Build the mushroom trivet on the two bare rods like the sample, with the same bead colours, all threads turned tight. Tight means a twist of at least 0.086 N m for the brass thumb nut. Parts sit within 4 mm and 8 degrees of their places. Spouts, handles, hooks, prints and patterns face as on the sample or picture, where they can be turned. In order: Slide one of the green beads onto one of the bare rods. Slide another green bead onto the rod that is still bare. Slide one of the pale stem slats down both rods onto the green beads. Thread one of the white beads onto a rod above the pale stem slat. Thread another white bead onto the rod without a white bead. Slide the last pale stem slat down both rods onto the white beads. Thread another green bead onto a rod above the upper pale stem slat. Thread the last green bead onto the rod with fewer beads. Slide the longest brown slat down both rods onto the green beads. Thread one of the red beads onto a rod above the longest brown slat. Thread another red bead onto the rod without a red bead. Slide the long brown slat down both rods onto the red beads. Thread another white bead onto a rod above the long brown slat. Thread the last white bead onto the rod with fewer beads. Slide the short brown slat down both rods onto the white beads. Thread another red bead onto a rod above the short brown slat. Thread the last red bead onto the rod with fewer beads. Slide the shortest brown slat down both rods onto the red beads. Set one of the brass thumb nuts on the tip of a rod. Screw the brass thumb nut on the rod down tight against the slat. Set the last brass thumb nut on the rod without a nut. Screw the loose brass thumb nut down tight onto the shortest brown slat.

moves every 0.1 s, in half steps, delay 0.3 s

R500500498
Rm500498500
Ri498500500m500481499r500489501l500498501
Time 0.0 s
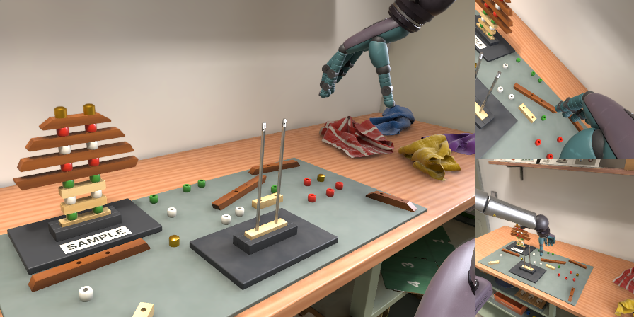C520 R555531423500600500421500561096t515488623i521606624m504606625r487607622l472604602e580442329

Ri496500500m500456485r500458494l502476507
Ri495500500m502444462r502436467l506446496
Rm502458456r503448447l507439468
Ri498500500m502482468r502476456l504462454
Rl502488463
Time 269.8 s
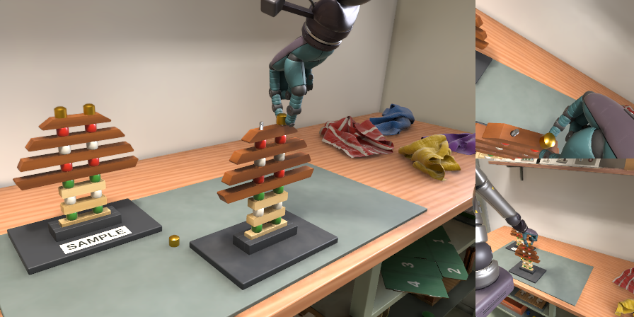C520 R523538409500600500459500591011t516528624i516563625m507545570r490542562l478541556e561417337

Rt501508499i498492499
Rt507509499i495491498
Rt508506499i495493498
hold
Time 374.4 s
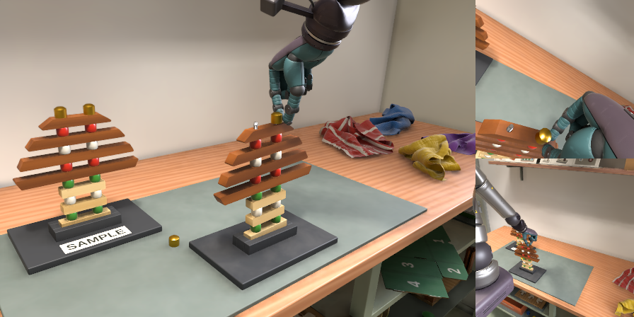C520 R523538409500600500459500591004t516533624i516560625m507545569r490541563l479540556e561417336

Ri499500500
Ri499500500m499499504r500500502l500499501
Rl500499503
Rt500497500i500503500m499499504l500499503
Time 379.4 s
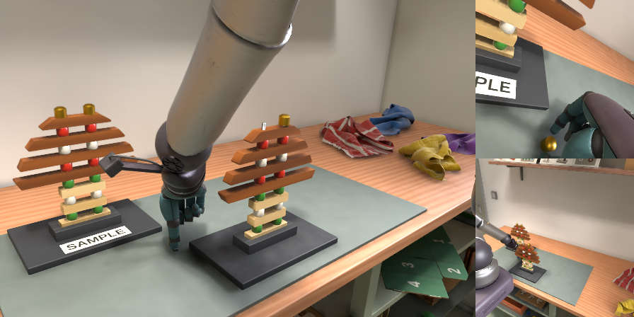C520 R478594404501600500485501599013t515527625i515567625m506544574r490540566l479539559e515479322

Rt500503500i501495500
Rt500504498i500496498
Rt500508497i501492497m500500497r500501498l500500498
Rt501513495i502489496r500500497
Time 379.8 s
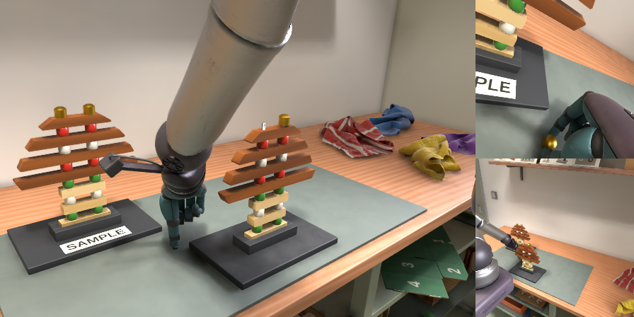C520 R478594404501600500485501599006t515532625i515563626m506544574r490540566l479539559e515479322

Rt501512496m500500497l501500497
R504492499m500500497r500500497
R508480501m500500497r500500497l501501498
R513460505502498502500m500500497l501500498
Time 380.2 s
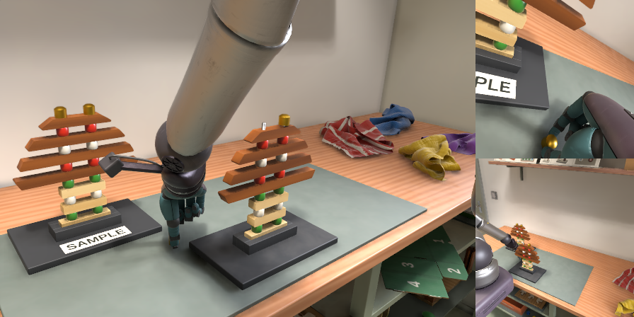C520 R478594404501600500485501599004t515534624i516562625m506544572r490540564l479539558e515479322

R519436508502494502500t501510497m500500497r500500497l500500498
R526414511500492500500
R534392515500488500500m500500497r499500497l500500498
R539380518500488500500
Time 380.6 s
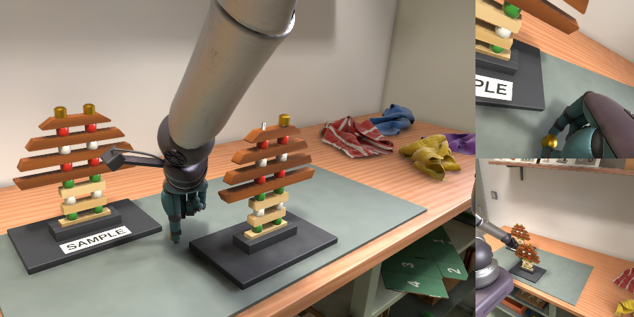C520 R479590404500600500484500599004t515534624i516562625m506544569r491540561l479540555e516477322

R543372520500486500500m500500497r500501498l500501498
R545372519500486500500
R547372519500486500500
R554374514500486500500m500501498r499501499l500501499
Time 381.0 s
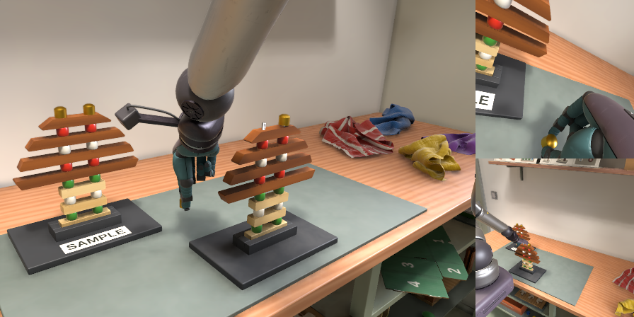C520 R483574407500600500479500598004t516534624i516562625m506544565r490540558l479540553e520462324

R559374511500486500500
R568380505500486500500
R576388498500488500500r500502499
R584404487500488500500
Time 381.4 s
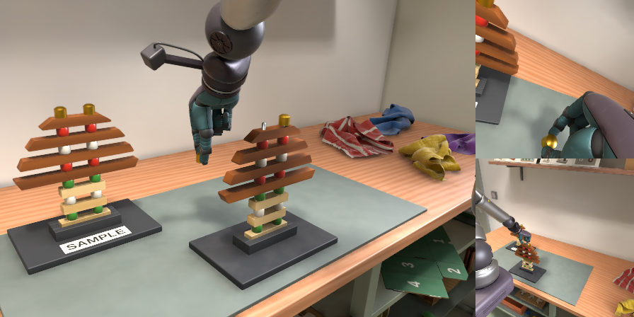C520 R490554409500600500471500596004t516534624i516562625m506545563r490541557l478541551e531442328

R590428476500488500500
R590454466500488500500
R582480463498490500500
R561494467
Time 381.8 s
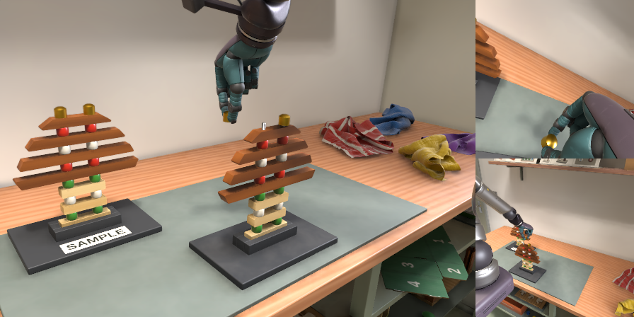C520 R502536409500600500464500593005t516534624i516562625m506545562r490543556l478541551e547426329

R539500479498496500500
hold
hold
hold
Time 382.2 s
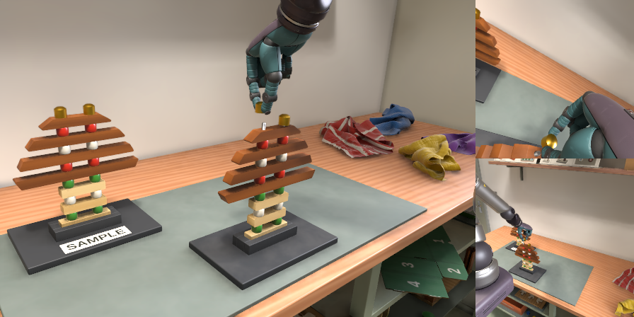C520 R514533403499600500460500591005t516534624i516562625m506545562r490543556l478541551e560418328

hold
R500500498
R499502496502500500500
R497504493
R499508494
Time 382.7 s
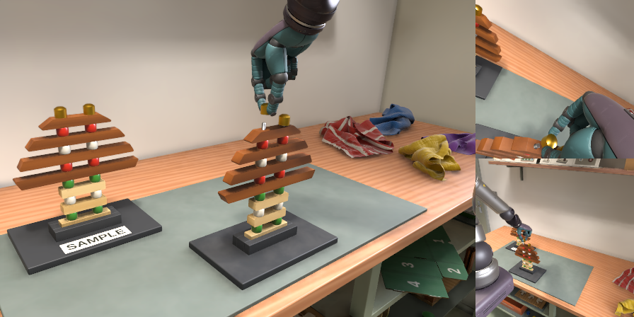C520 R515533403500600499459500591005t516534624i516562625m506545562r490543556l478541551e562417328

R501512496
R502514498
R502512500
R502512500
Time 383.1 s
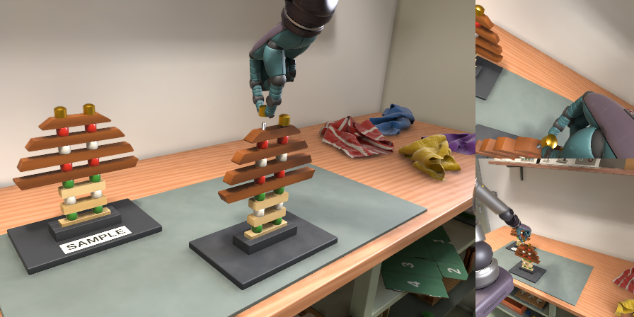C520 R514534402500600500459500591005t516534624i516562625m506545562r490543556l478541551e561418326

R502510500
R504512499
R504512499
R504498499
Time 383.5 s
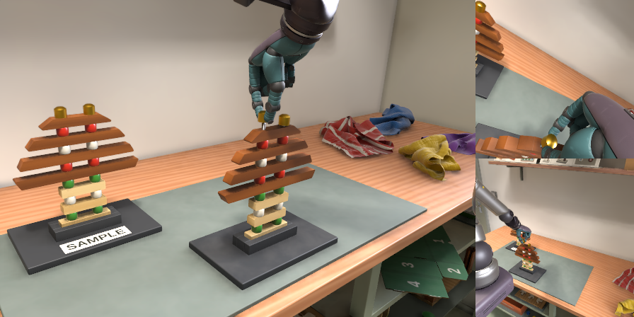C520 R514536402500600500459500591005t516534624i516562625m506545562r490543556l478541551e559419327

hold
hold
hold
hold
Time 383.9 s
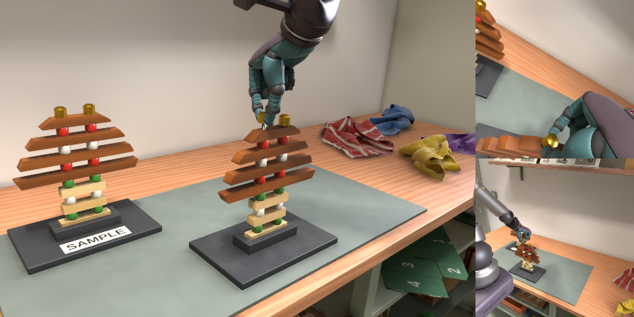C520 R514537402500600500459500591004t515534624i516562625m506545562r490543556l478541551e558419327

hold
R502494500
R504490501
R507482503
R511476506500500498500
R511480506
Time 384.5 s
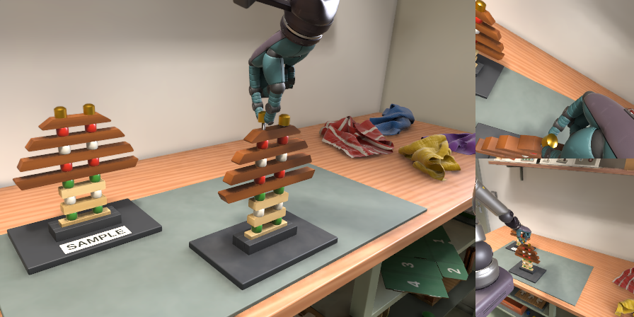C520 R514536402500600500459500591004t515534624i516562625m506545562r490543556l478541551e558419327

hold
Rt502510497l500501500
hold
hold
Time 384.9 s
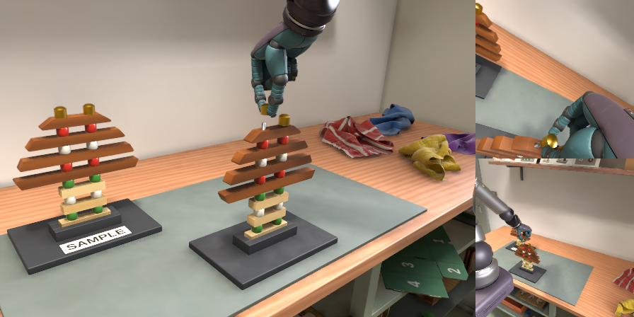C520 R515533403501600500459500591004t515534624i516562625m506545562r490543556l478541551e561418327

R502498498500500502500
R499500496
R495502493
R495506493500500502500
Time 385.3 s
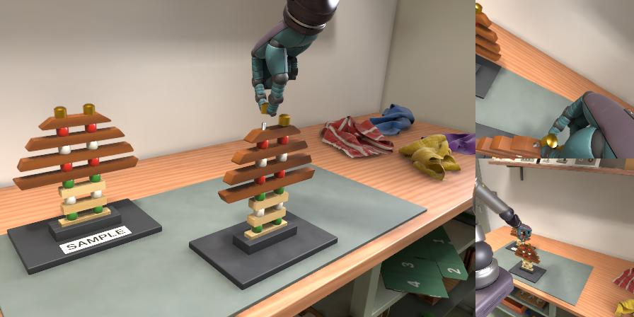C520 R515533403501600500459500591005t517534624i516562625m506545562r490543556l478542551e561418326

R497510495
R500514498
R504514499
R504512499
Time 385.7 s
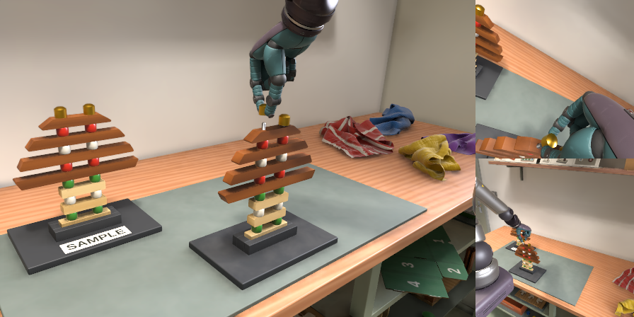C520 R514534402500600500459500591005t517534624i516562625m506545562r490543556l478542551e561418326

R504510501
R504512501
R502512500
R502512498t500509497i501489496
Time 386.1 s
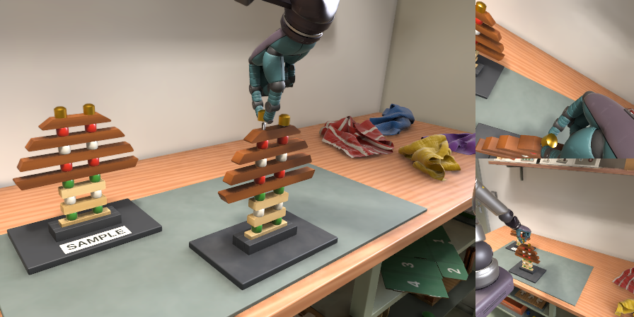C520 R514536401500600500459500591005t517534624i516562625m506545562r490543556l478542551e559419326

hold
R504504501
hold
hold
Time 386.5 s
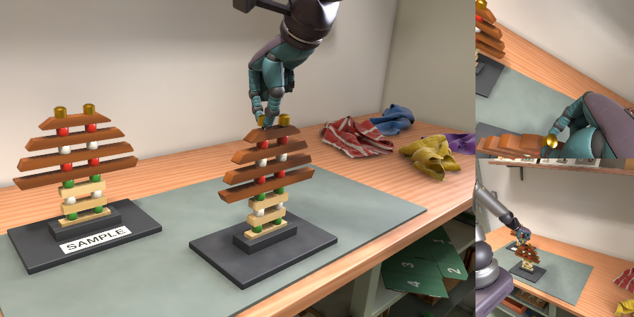C520 R514538401500600500459500591005t516533624i516561625m506545562r490543556l478542551e557420327

hold
R502498498
hold
hold
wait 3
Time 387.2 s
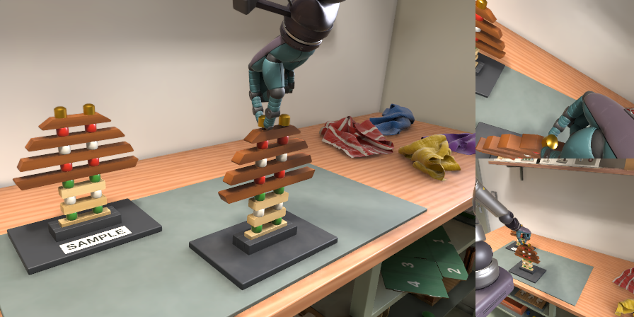C520 R514538401500600500459500591005t516533624i516560624m506545562r490543556l478542551e557420327

R504500501t500506499i501495499
R504500501498500500500t501500500i500499500
R504498501t500498500i500502500
R502496500t500497500i500502500
Ri500502500
R502494500
Rt500498500m500500501r500499501l500500501
R502496500t499498500i499501500m500499505r500498504l501498503
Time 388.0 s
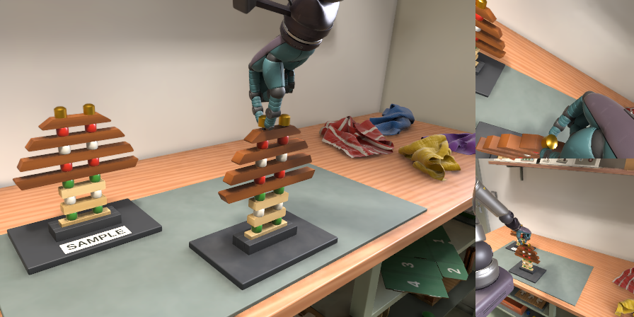C520 R514538402500600499459501591008t516530624i516562625m506545562r490543556l478542551e557419328

Ri500502500m500497506r500499503l501498506
Rm500500506r500498506l500499503
Rm500500503r500499504l501498503
Ri500501500m500500502r500500504l501498503
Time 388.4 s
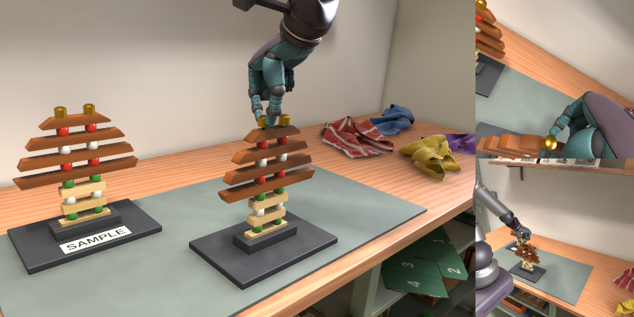C520 R514537402500600499459501591011t516528624i515564625m506545564r490542557l478542552e558419328

Rt500505500i500497500m500500505r500500504l501499504
Rm500500505
hold
Rt500504500i500497500
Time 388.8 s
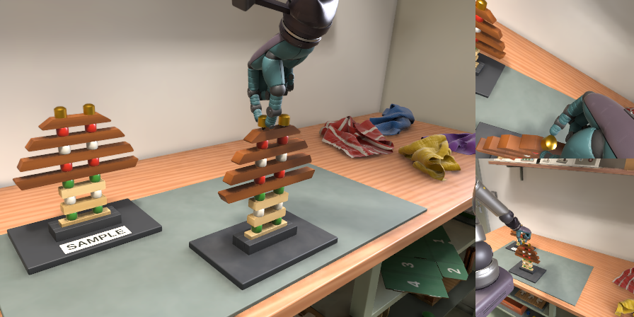C520 R514537402500600499459501591012t515528624i516566625m506544569r490541563l479539557e558419328

Rt500499500
Rt499501500i499501500
Rt500505498i500497499m500500499r500500499l500500499
Rt500508498i500495499m500500497r500500497l500500497
Rl501500497
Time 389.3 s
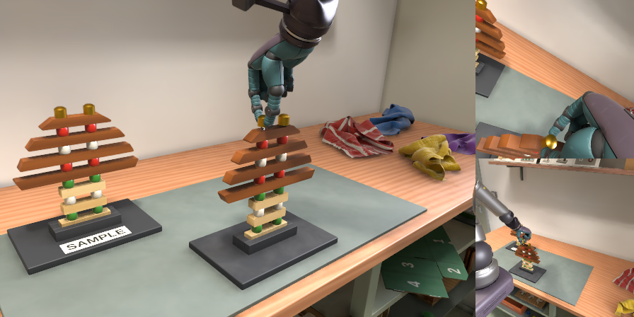C520 R514537402500600499459501591007t516531625i516563625m507544574r490540566l479539560e558419328

Ri501494498m500500497r500500497
Rt500507498i501494498m500500497r500500497l501501497
Rm500500497
Rm500500497r500500497
Rm500500497r500501497l500501498
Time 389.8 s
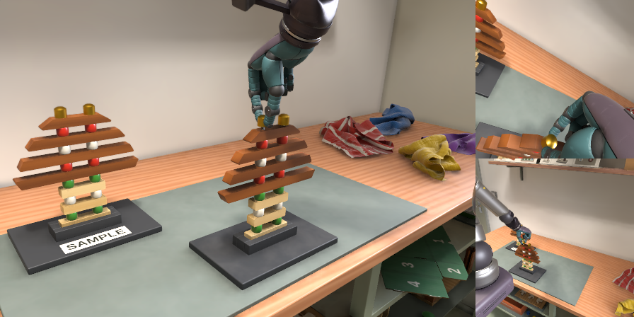C520 R514537402500600499459501591005t515533624i515562625m507544570r490540562l479539556e558419328

hold
Rm500500497
hold
Rm500501498r499501499l500501499
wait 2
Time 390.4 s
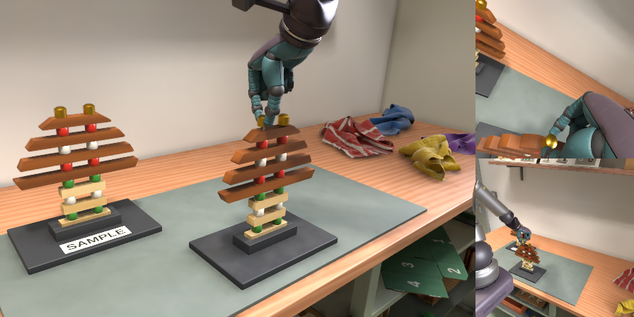C520 R514537402500600499459501591005t515533624i515562625m507544565r490541558l479541553e558419328

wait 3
Rt500503499i500497499m500500501r500500501l500500501
Rt500496500i500504500m500500502r500499502l500500502
Rt499495500i502505500m500500503r500499503l500499502
Rt494497500i506503500m500500503l501499502
Rt489502500i510499500r500500502
Rt487506500i511495500m500500502r500500502l501500502
Rt492507500i508493500m500500502
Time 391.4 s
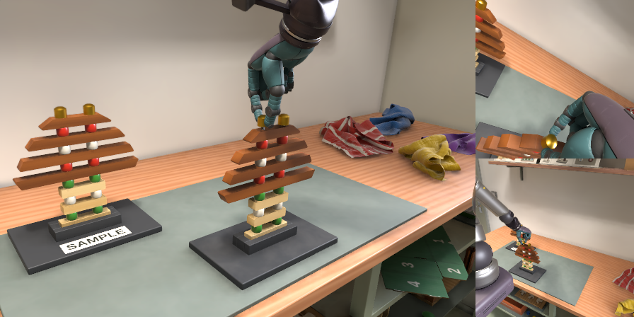C520 R514537402500600499459501591009t515530624i516565625m507545566r490541559l478541554e558419328

Rt498508500i502493500
Rt505509499i497491498r500500501
Rt507509499i495491498m500500501
Rt508505499i496494498l500500501
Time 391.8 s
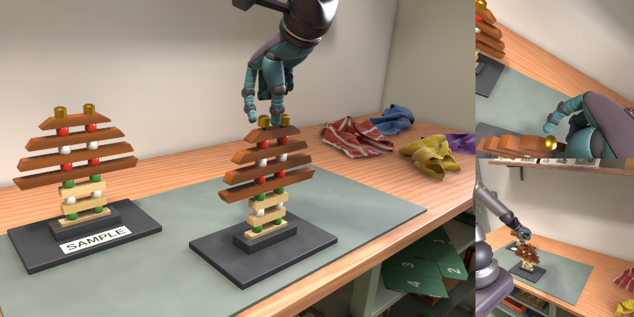C520 R514537402500600499459501591004t502534624i528562625m507545569r490541562l479541556e558419328

Ri496495498r500500501
Rt508504499
Rt508504499i495496498
Rt509505498m500500501
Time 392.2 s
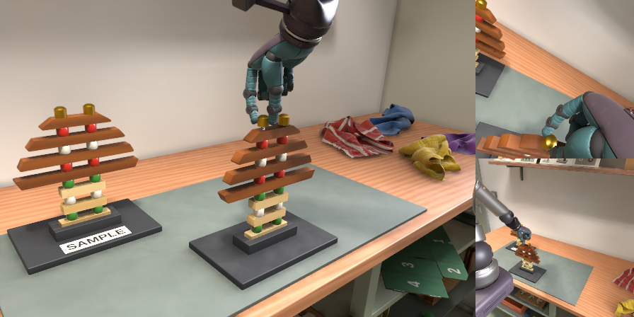C520 R514537402500600499459501591000t504539624i526557625m507545570r490541563l479541556e558419328

Rt510506498i495495498
Rt509507498i495494498
Rt509508498
Rt508509497
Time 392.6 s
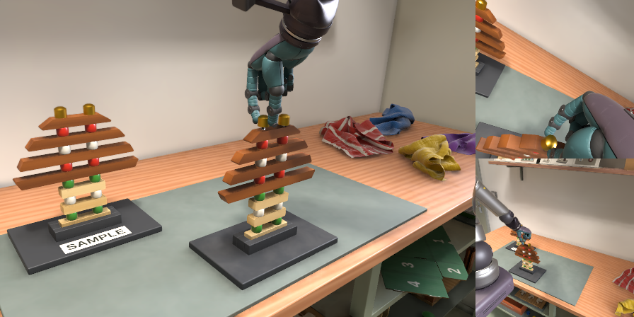C520 R514537402500600499459501591002t508535624i522560625m507545570r490541563l478541557e558419328

Rt504499499i499502499
Rt502496499i499505499
Rt500496500i499505500
Rt496497500i502503500
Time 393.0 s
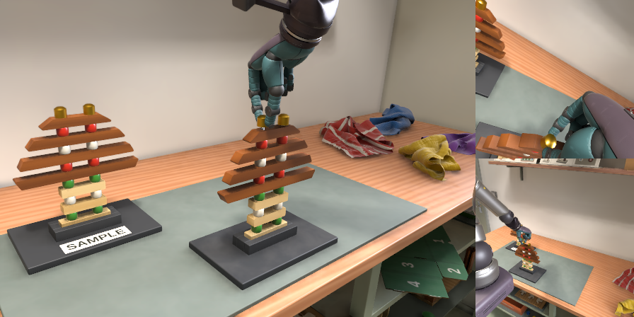C520 R514537402500600499459501591005t515533625i516561625m507545571r490541563l478541557e558419328

Rt490500500i508500500
Rt487504500i513496500
Rt488507500i511494500
Rt495508500i505493500
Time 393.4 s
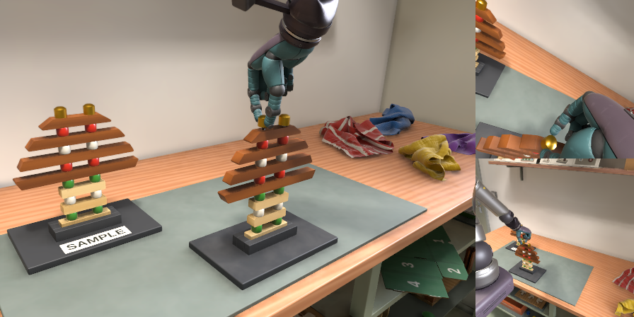C520 R514537402500600499459501591011t515529624i516566625m507545571r490541563l478541557e558419328

Rt502509499i498492499
Rt507509499i495491498
Rt508506499
hold
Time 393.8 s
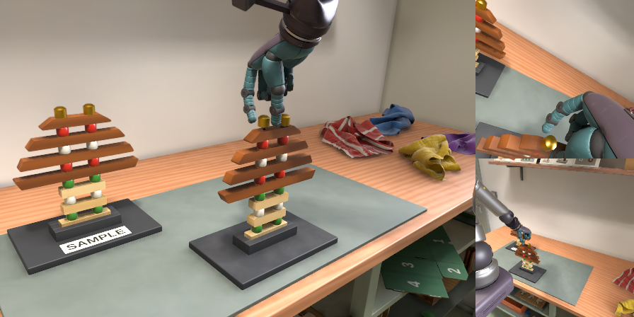C520 R514537402500600499459501591003t501535624i529561625m507545571r490541563l478541557e558419328

Rt508504499i497495498
Rt508504499i496495498
Rt509504499i495495498
Rt510505498i495495498
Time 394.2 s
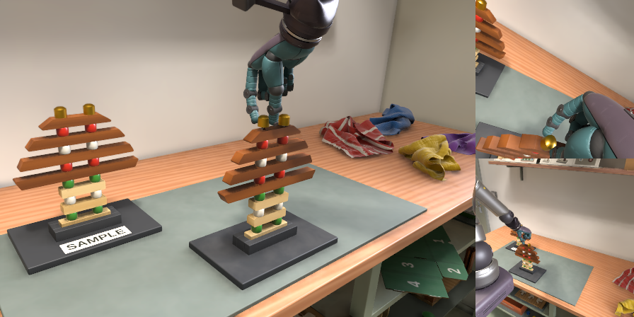C520 R514537402500600499459501591000t505539624i526558625m507545571r490541563l478541557e558419328

Rt510506498i495495498
Rt509507498i496494498
hold
Rt503498500i498502500
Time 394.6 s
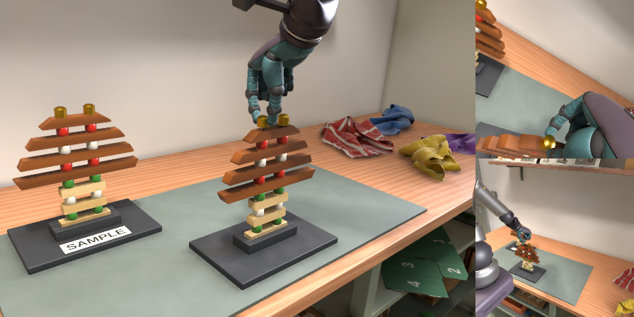C520 R514537402500600499459501591001t509536624i521559625m507545571r490541563l478541557e558419328

Rt502496500i499505500
Rt502494500i499506500
Rt499496500i501505500
Rt493499500i506501500
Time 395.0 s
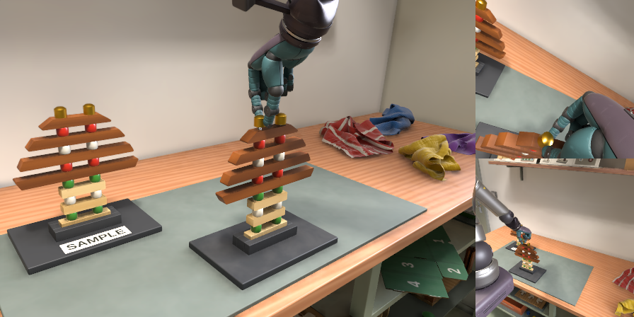C520 R514537402500600499459501591003t516535624i516560625m507545571r490541563l478541557e558419328

Rt487503500i511497500
Rt486506500i512494500
Rt491507499i507493499
Rt499508499i501493499
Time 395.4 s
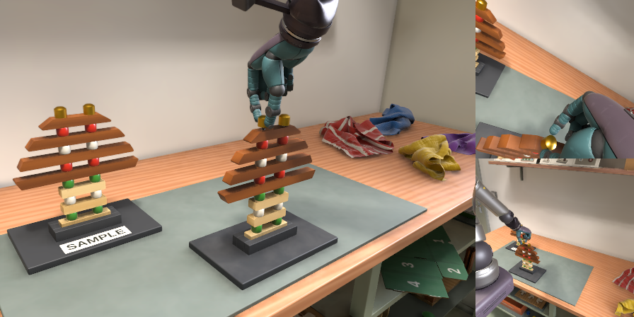C520 R514537402500600499459501591011t515529624i517566625m507545571r490541563l478541557e558419328

Rt506509499i496492498
Rt508509499i495491498
Rt507505500i496495499
Rt508504500
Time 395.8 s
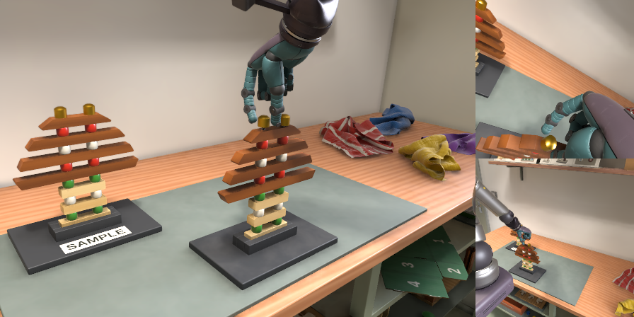C520 R514537402500600499459501591000t502536624i528559624m507545571r490541563l478541557e558419328

Rt508504499i496496498
Rt509504499i496495498
Rt509505498i495495498
Rt509505498i495495498
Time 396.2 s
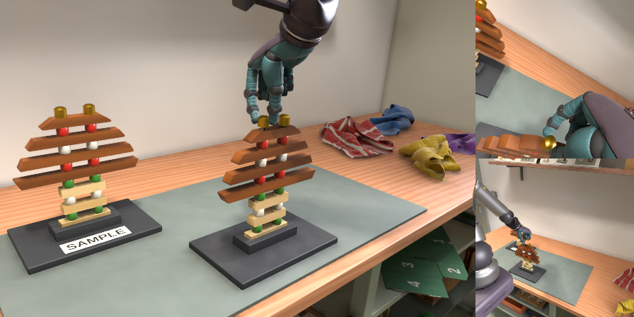C520 R514537402500600499459501591000t504538624i525558625m507545571r490541563l478541557e558419328

Rt509507497i495494497
Rt508507497
Rt507508498i499494498
Rt503497500i499504500
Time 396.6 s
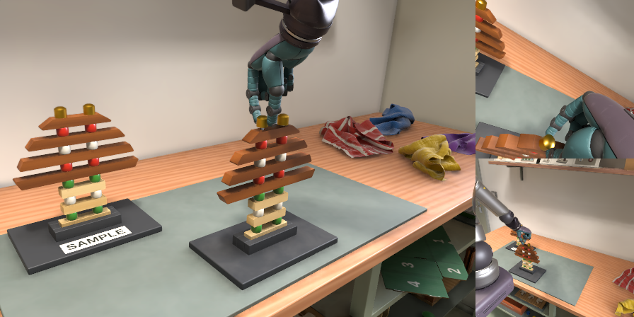C520 R514537402500600499459501591002t510535624i520560625m507545571r490541563l478541557e558419328

Rt501494500i499507501
Ri499506500
Rt495497500i504503500
Rt489501500i509499500
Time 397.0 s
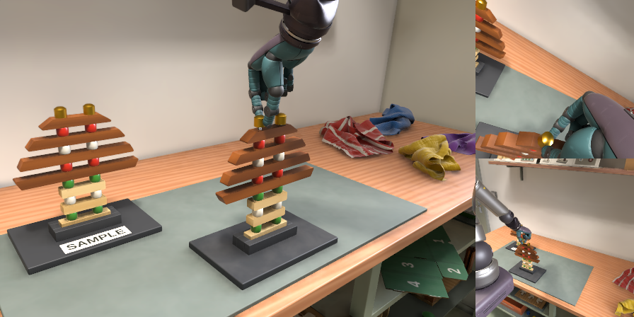C520 R514537402500600499459501591003t516535624i516561625m507545571r490541563l478541557e558419328

Rt486505500i513495500
Rt489507500i510493500
Rt496508500i504493500
Rt504509500i498492499
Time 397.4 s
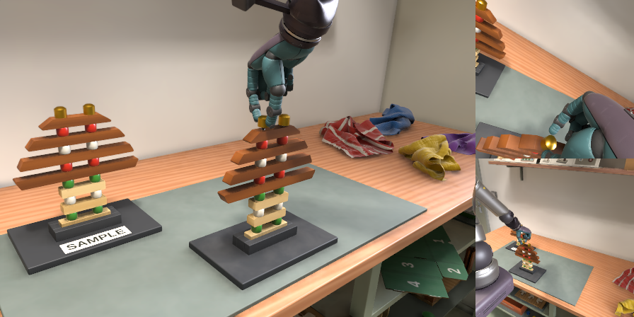C520 R514537402500600499459501591011t512529624i519566625m507545571r490541563l478541557e558419328

Rt507509499i495491498
Rt508505499i496494498
Ri496495498
Rt508504499
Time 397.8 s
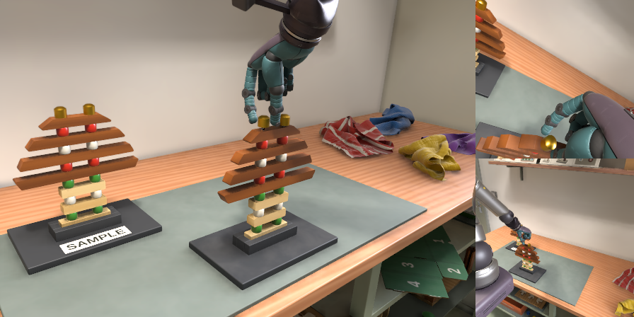C520 R514537402500600499459501591000t503538624i528558625m507545571r490541563l478541557e558419328

Rt508504499i496496498
Rt509505498i495495497
Rt510505498i495495497
Rt510506498i495494498
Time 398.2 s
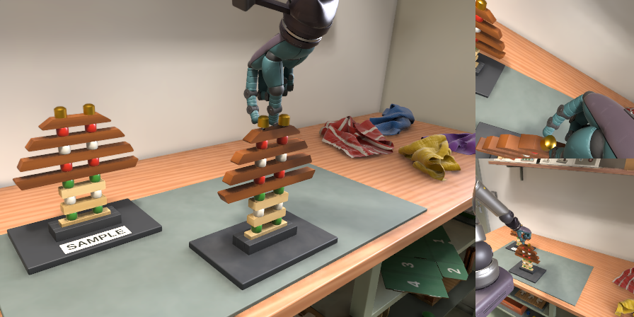C520 R514537402500600499459501591000t505538624i525558625m507545571r490541563l478541557e558419328

Rt508507498i496494498
Rt507507497
Rt503498500i498502500
Rt502495500i499505500
